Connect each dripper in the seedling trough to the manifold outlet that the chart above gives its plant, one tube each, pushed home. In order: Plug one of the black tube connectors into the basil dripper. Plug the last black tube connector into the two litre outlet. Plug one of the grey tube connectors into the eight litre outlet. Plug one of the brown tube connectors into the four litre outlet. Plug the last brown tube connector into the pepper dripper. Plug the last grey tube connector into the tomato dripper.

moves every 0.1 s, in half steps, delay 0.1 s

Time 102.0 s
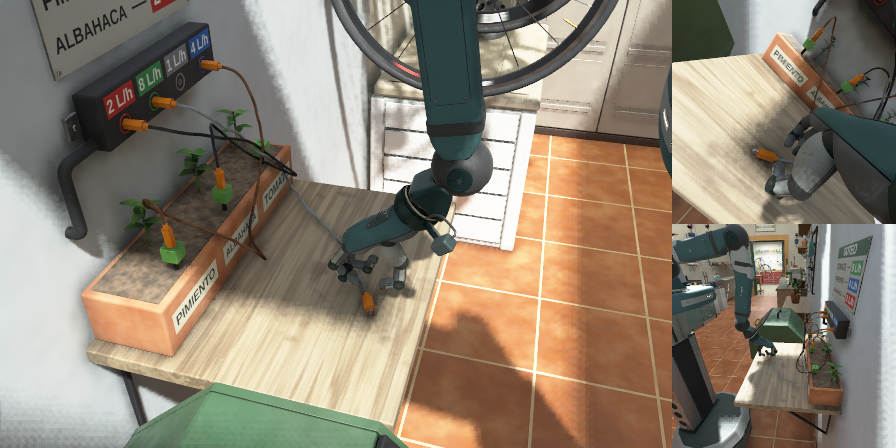C534 R508648421500600500403500525016t517525607i517569608m506544574e529508420

R499528493500498500500
R499524496
R499514498
hold
hold
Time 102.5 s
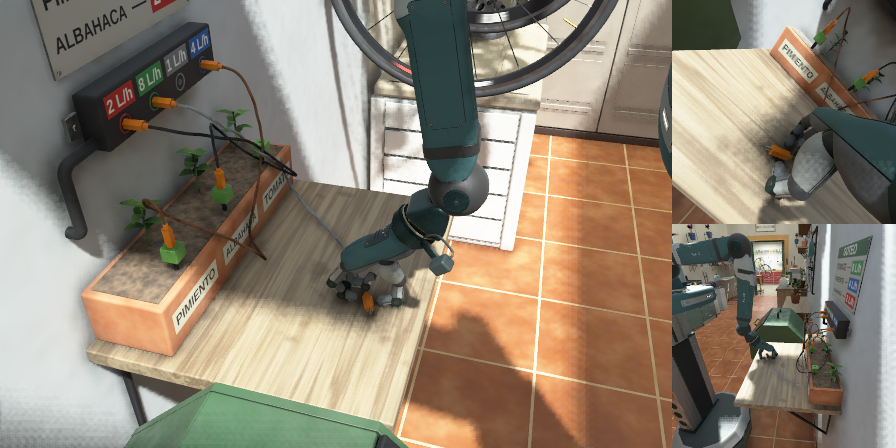C534 R508653421500600500403500524016t517525607i517568607m506544574e528513420

Rt501505500i501495501
hold
hold
Ri500495500
Rt500502500i500495500
Rt499497500i500495500
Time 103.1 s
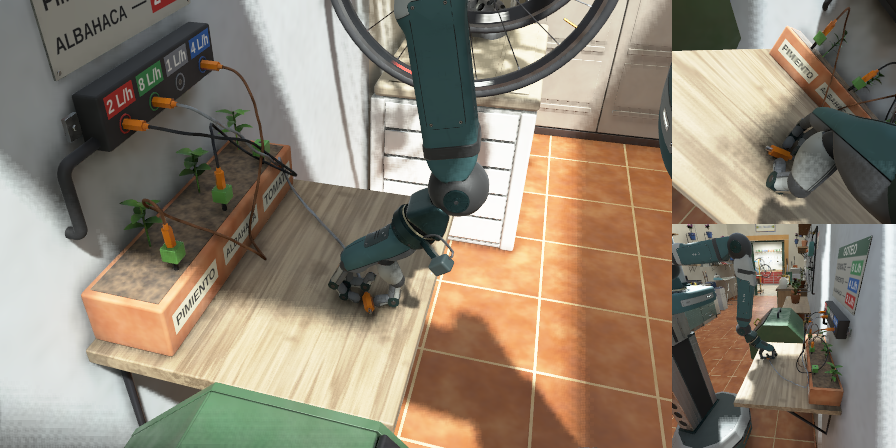C534 R508653421500600500403500524008t518530607i518562608m506544574e528513419

Ri501495501
hold
Ri500495500
Ri500495500
Ri500495500
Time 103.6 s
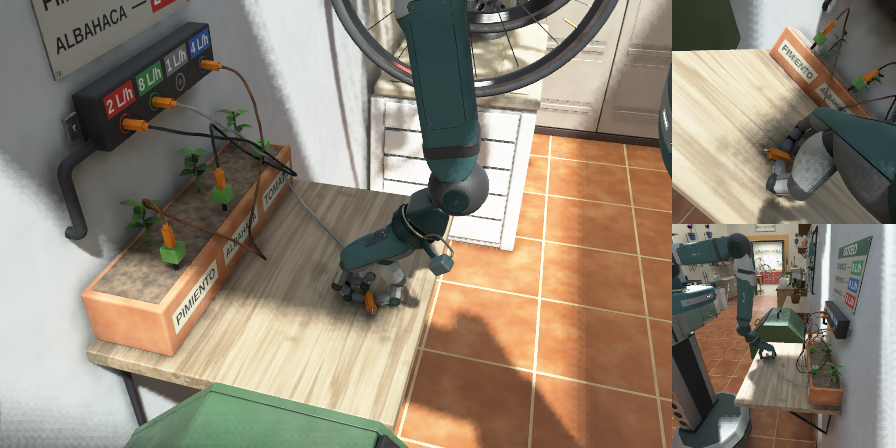C534 R508653421500600500403500524008t517527607i519556608m506544574e528512419

Rt500503499i500499499
Rt501506498i501497498m500500497
Rt501509496i501495496
Rt501506497m500500497
Rt500506498i501493497m500500497
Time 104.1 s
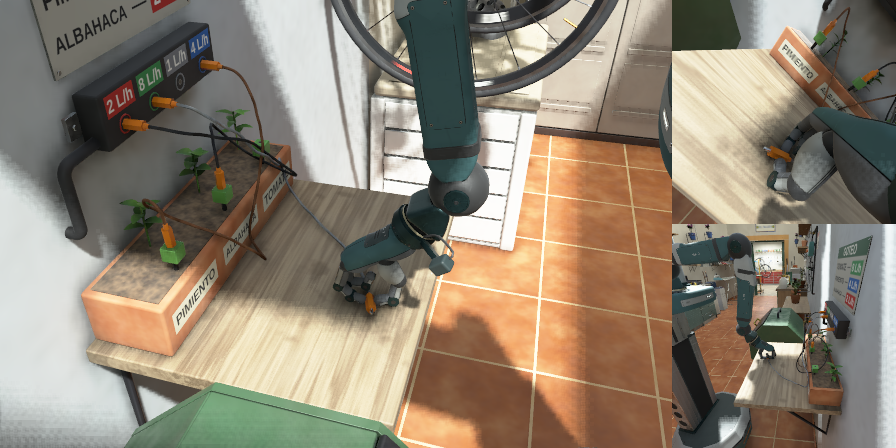C534 R508653420500600500403500524003t518531606i519555607m507544571e528513419

Rm500500497
Rm500500497
hold
R498498501t500507495i502488493m500500497
R500484503t501508495i503487492m500500497
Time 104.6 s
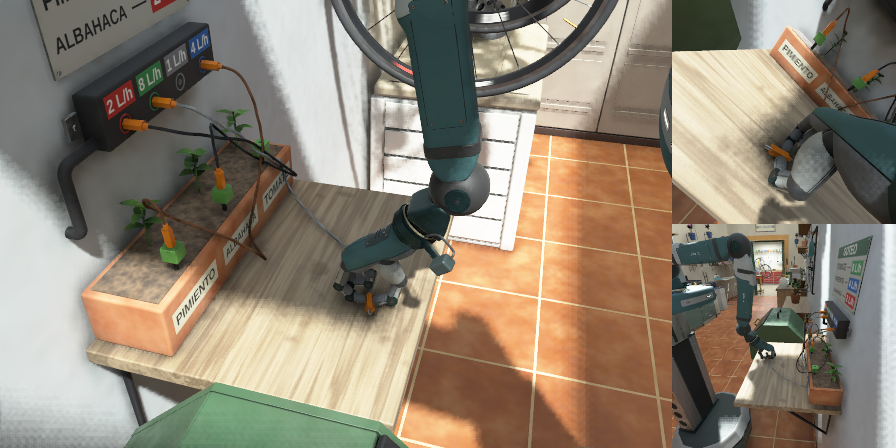C534 R508653420500600500403500524002t518532607i519556608m507544567e528512419

R498470507t501509495i502485492m500500497
R498458514500504500500m500500497
R496446521500506500500t500509495i502487492m500501498
R494436528500506500500
R494440528500506500500i503487491
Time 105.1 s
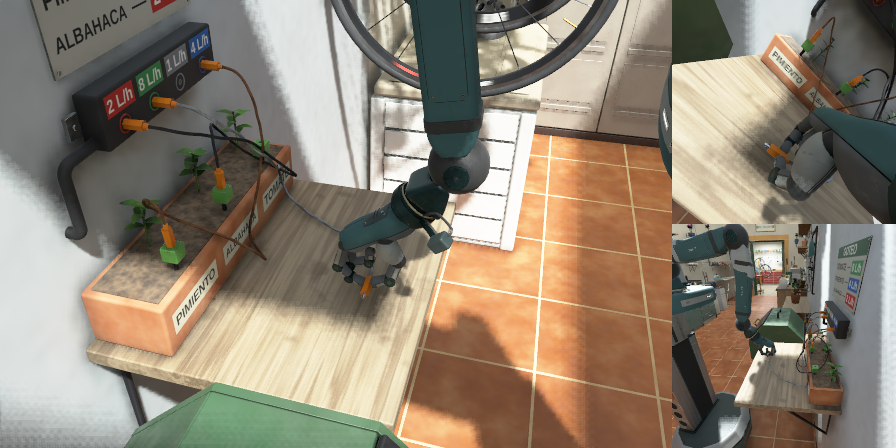C534 R507642424500600500404500527001t518533607i519555609m507544563e532499421

R496454521500506500500
R498472514
R498488507
hold
hold
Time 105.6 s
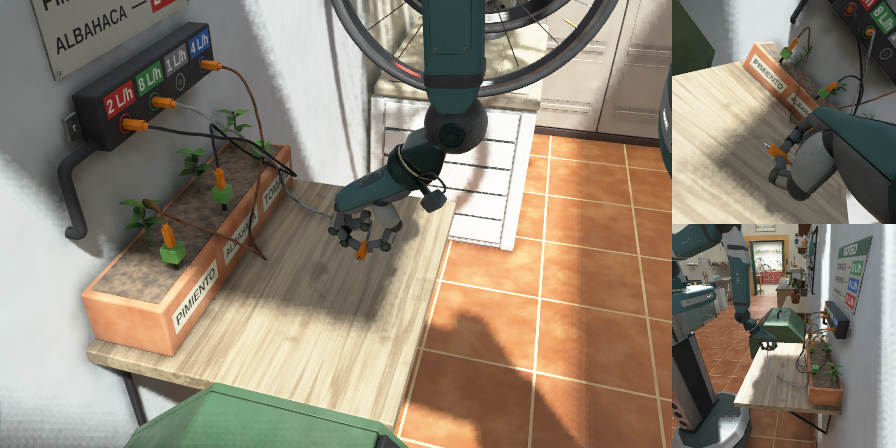C534 R506633428500600500405500530001t518533607i519555609m507545563e535493423

hold
R493488513508494504500
R485476527516488508500
R480470536522484508500
R476466541526480508500
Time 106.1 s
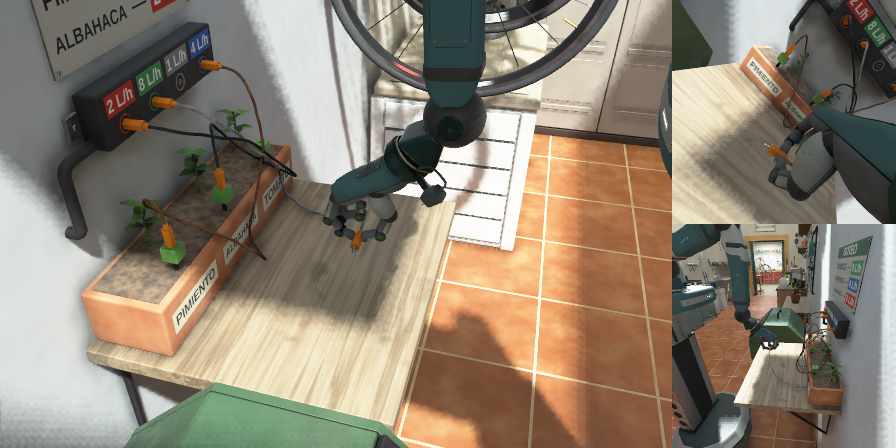C534 R503629433495599510403493522001t518533607i519555609m507545563e537490424

R475464542529480508500
R476464544530482509500
R476466544530482509500
R475466542532482508500
R475468542533484507500
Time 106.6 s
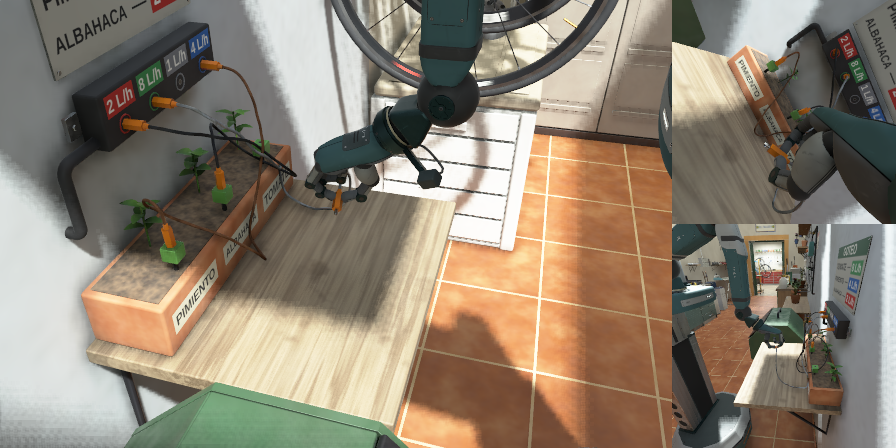C534 R496619445484592535402482501001t518533607i519555609m507545563e540487427

R478470543532484505500
R478472543532486505500
R476476541532486505500
R475480542534488504500
R476484544535488506500
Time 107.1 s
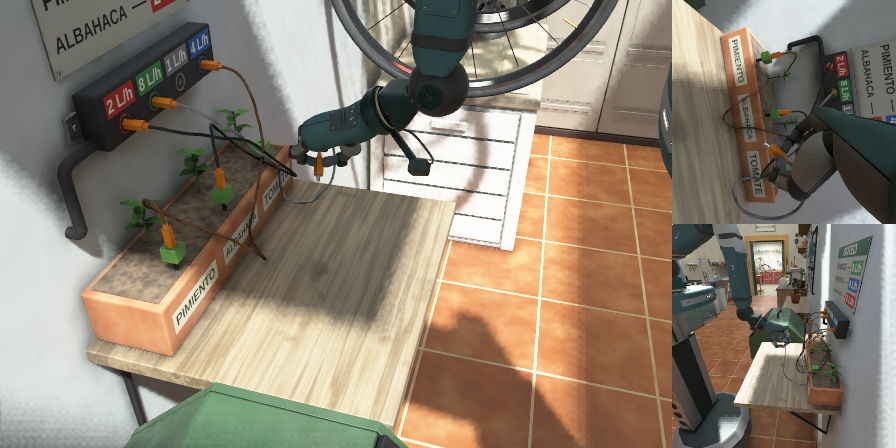C534 R488611457473576559404480482001t518533607i519555609m507545563e541487430

R478488543536490505500
R476490541535490503500
R476492541534492501500
R476494541535492503500
R476496541537492502500
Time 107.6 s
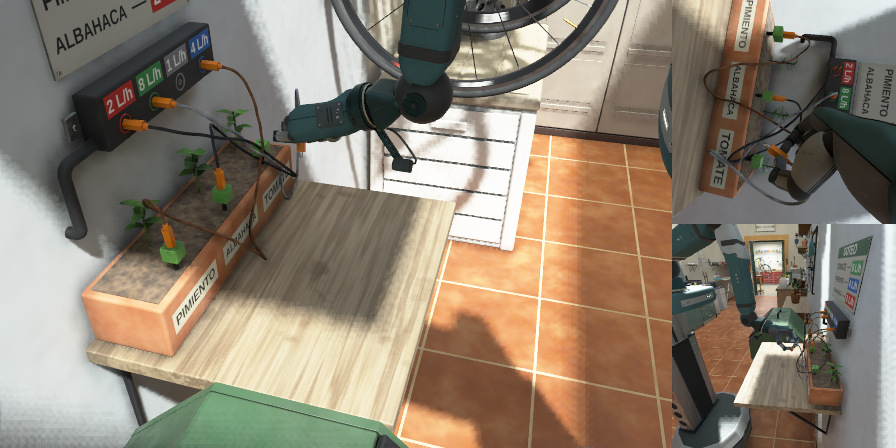C534 R482608469465553577407486467001t518533607i519555609m507545563e539493434

R476496541537494502500t499509495i503486490
R476496541537496502500
R476496541536496500500
R475498540533498500500t501512493i503485491
R474500538531498501500
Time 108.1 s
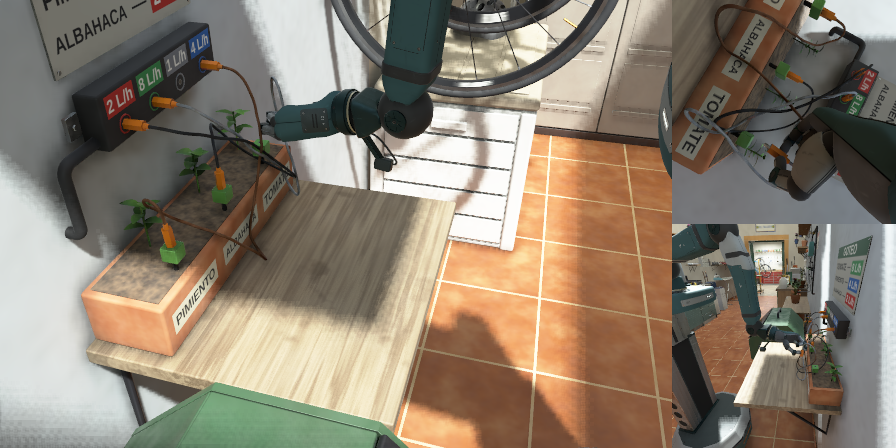C534 R475606481461525589408498460001t518533607i519555609m507545563e537503438

R466506531523498500500
R461514525513498500500
R462516517
R467516510502498499500
R478508504
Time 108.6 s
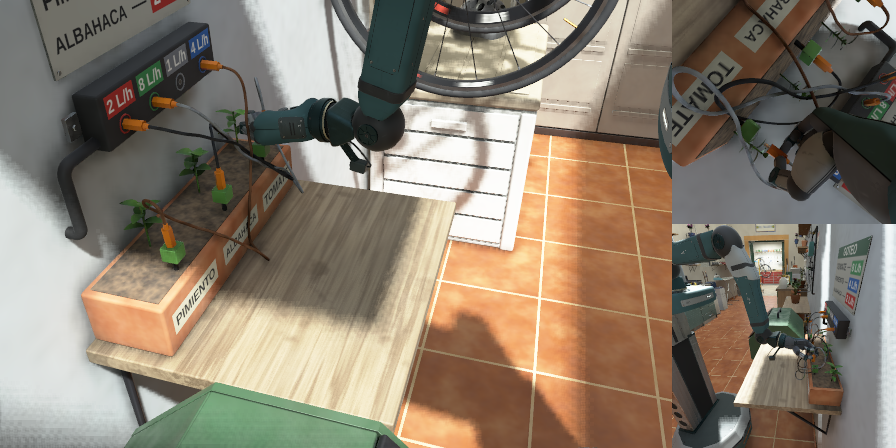C534 R465609488460514591409503459001t518533607i519554610m507545563e536512440

R493502501500500500500
hold
hold
hold
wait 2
R500510500
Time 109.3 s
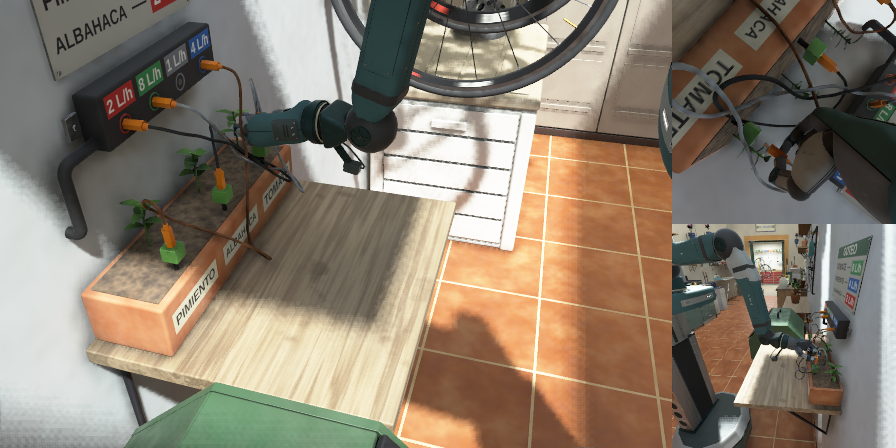C534 R464609488460514590409503459001t518533607i519554610m507545563e535513440

R500520500
R500520500
R500512500
R500506500
hold
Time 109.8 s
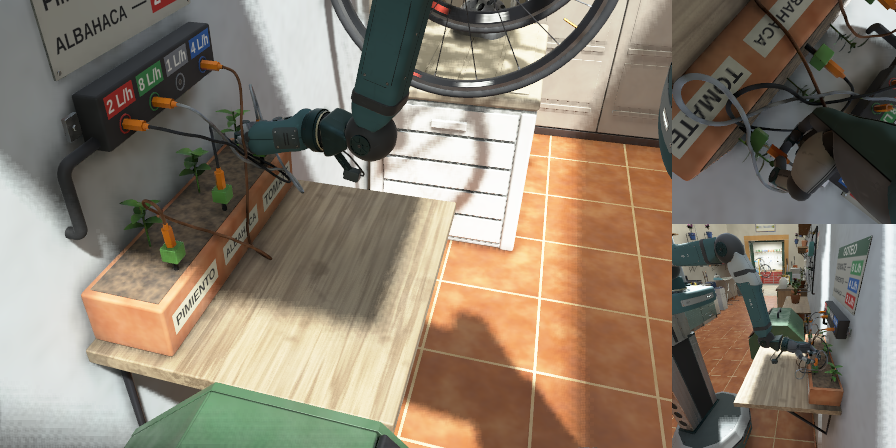C534 R464612488459514590409503459001t518533607i518554610m507545563e535516440

hold
hold
hold
R501506502t502517489i505481486
R501510502t502518489i505480485
R501512502
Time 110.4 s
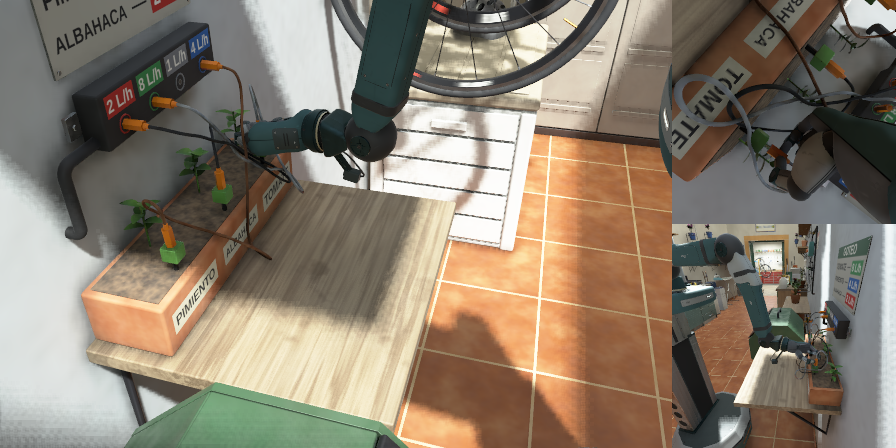C534 R464613488459513590409503459001t518533607i518554610m507545563e535517440

R503514500
R503514500
R504516502
R504518502
R504520502
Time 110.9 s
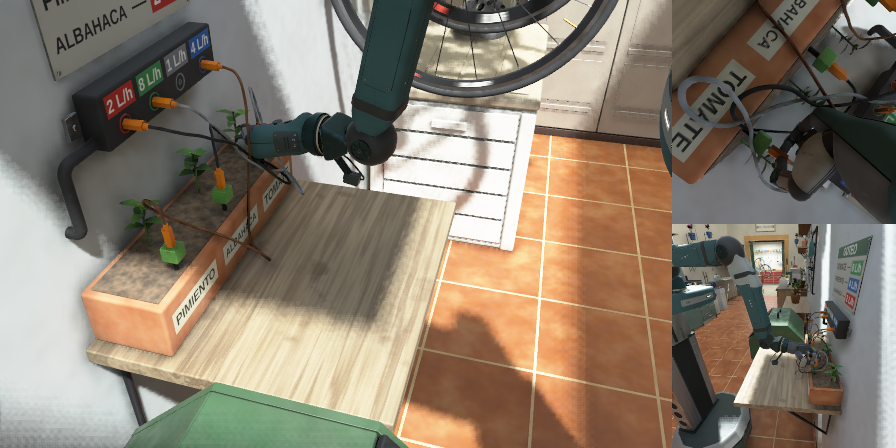C534 R464614488460513590409502459001t517534607i518555610m507545563e535518440

hold
R504512502
hold
hold
R503508500
R501504502
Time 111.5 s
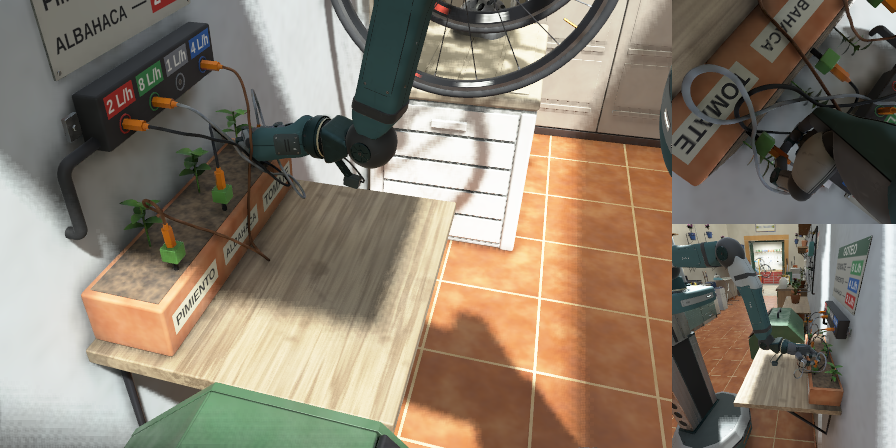C534 R464615488460513590409502459001t517534607i518555610m507545563e535519440

R498500501
R498496501
R498496501
R498496501
hold
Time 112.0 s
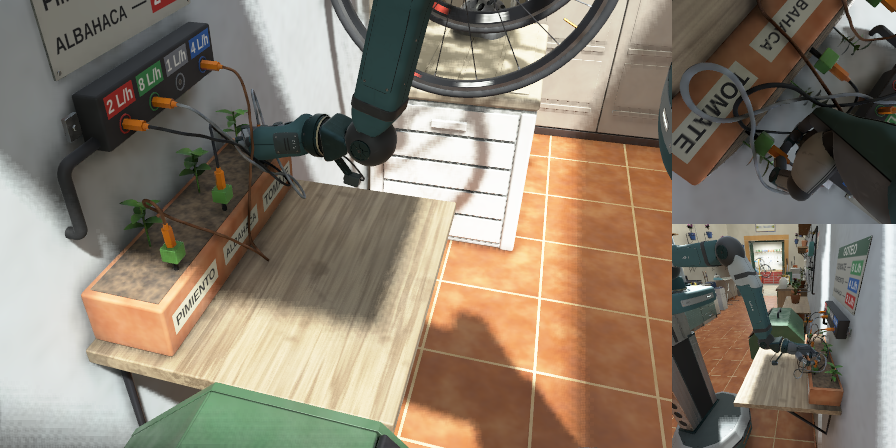C534 R464615488460514590409503459001t518533607i518554610m507545563e535518440

hold
hold
hold
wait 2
Rt501512494i503487492
Rt500502499i500497499
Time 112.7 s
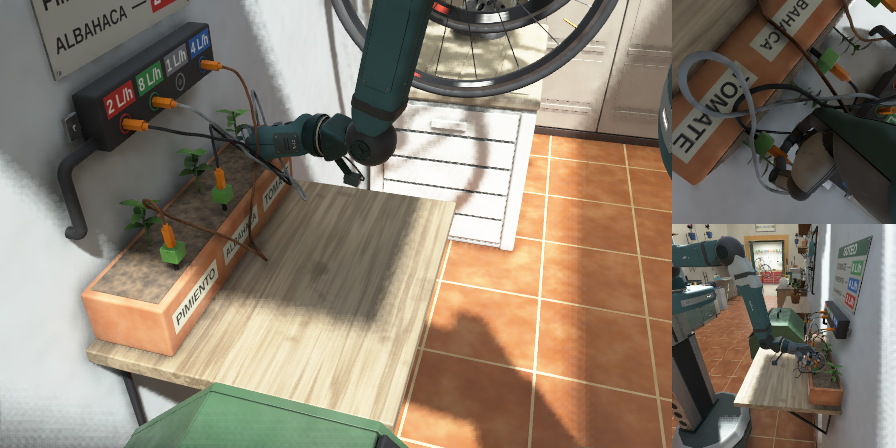C534 R464615488460514590409503459001t518533607i518554610m507545563e535518440

Rt500498500i500502500
Rt500496500i500504500
Rt500493500i499511499m500500502
Rt497482500i497522497m500499506
Rt496480506i497523501m500498507
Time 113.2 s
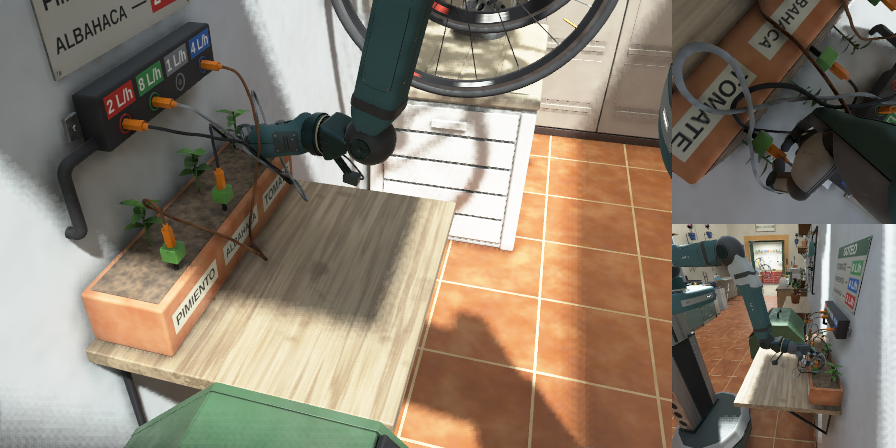C534 R464614488460514590409503459016t518524608i517566609m507544565e535518440

Rt498490501i498515501m500499507
Rt499496500i499506502m500500505
Rm500500504
R504498492
R515494471500498500500
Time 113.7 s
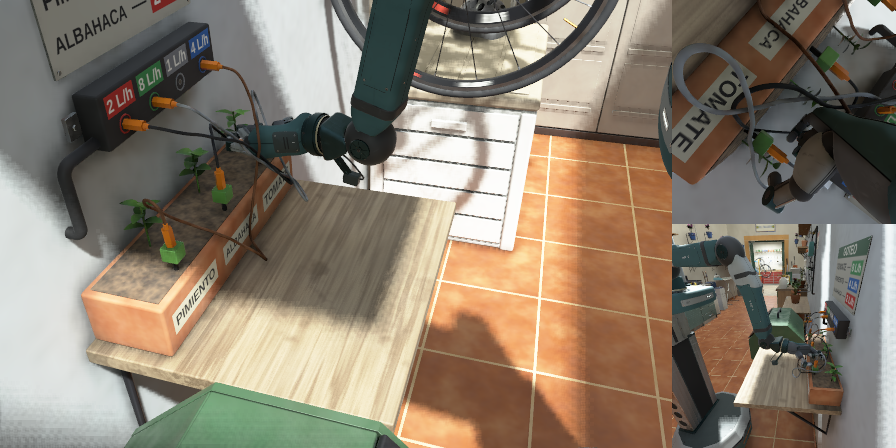C534 R464614487459514590409503459034t515513609i515581610m507543574e535518440

R531488455496496501500i500499500
R552482452490498503500
R565476462484502505500
R569470474475506507500
R560468486468510507500
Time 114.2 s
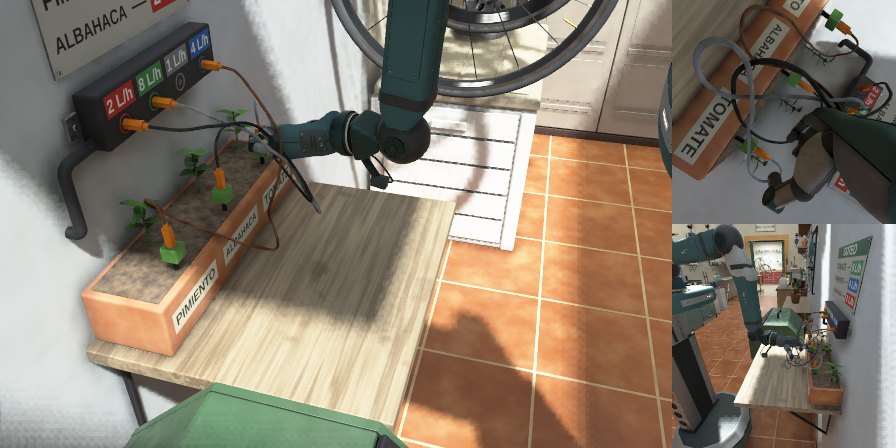C534 R478609476459524588409495459034t515513609i515580610m507543574e536506438

R546468497465512510500t500501500
R533468507465512510500
R529468511466514509500
R527470512466514509500
R527470512467514510500
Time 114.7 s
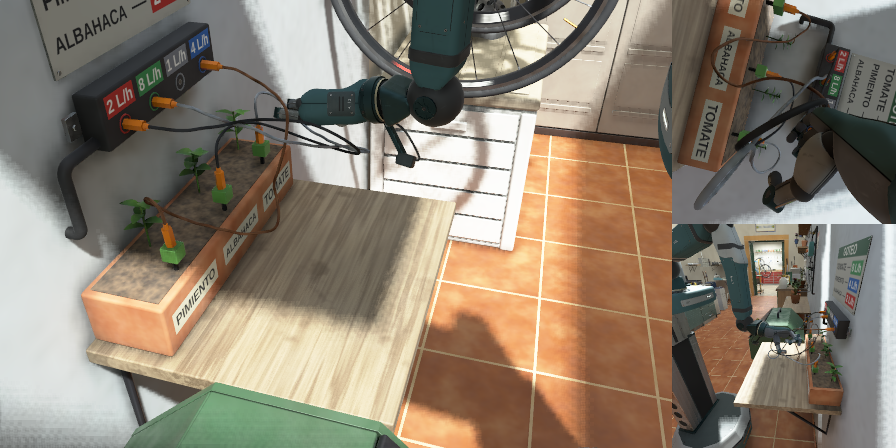C534 R488602477466549580406476475033t515514609i515580610m507543574e542492439

R526470510467516510500
R526470510467516510500
R526470510467516510500
R529470511467518510500
R529470511467518510500
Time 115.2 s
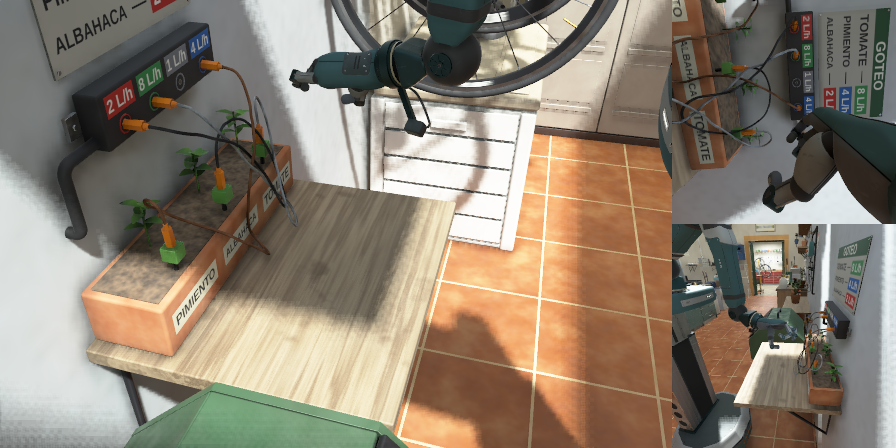C534 R495594479471569567407462499033t515514609i515580610m507543574e550479439

R526472510469518512500
R526472510470518511500
R526472510472518509500
R523476510475516510500
R519482508481514508500
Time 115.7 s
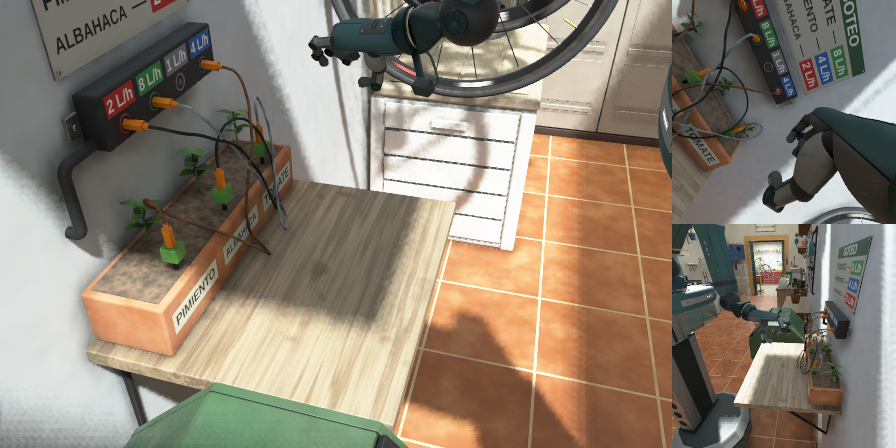C534 R502588480473582550414457525033t515514609i515580610m507543574e559470437

R511488507489508506500
R505496504494504502500
hold
hold
hold
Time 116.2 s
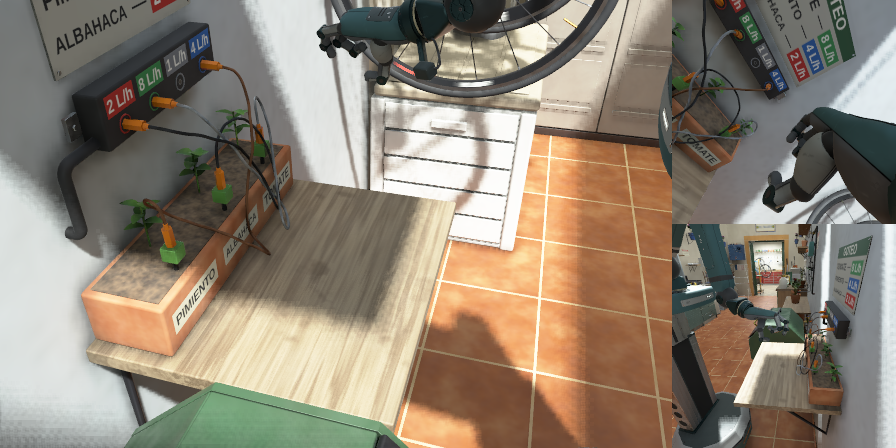C534 R503586481473584547416456531033t515514609i515580610m507543574e561468437

hold
hold
hold
hold
hold
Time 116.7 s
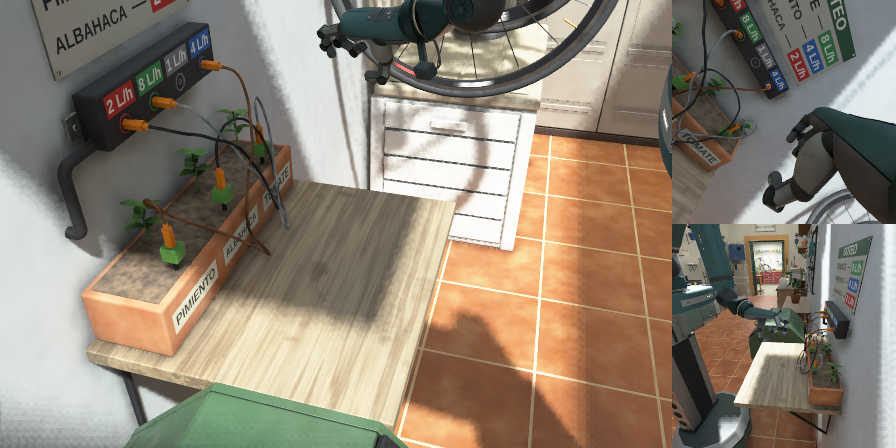C534 R503586481473584547416456531033t515514609i515580610m507543574e561468437

hold
hold
hold
hold
hold
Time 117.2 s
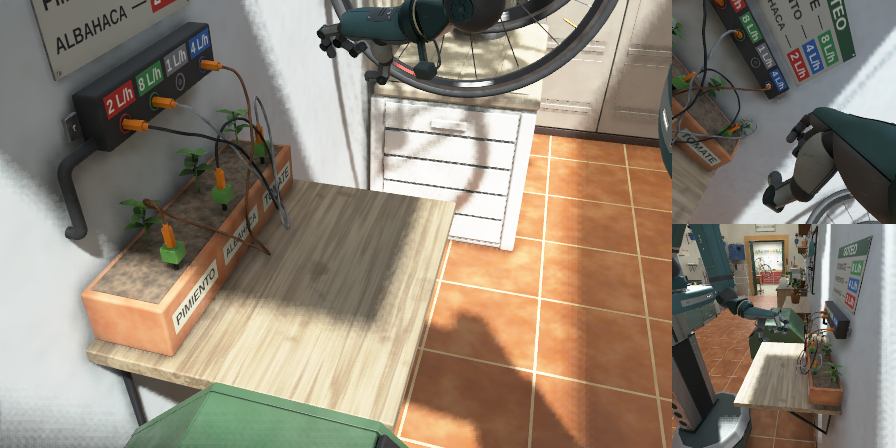C534 R503586481473584547416456531033t515514609i515580610m507543574e561468437

done
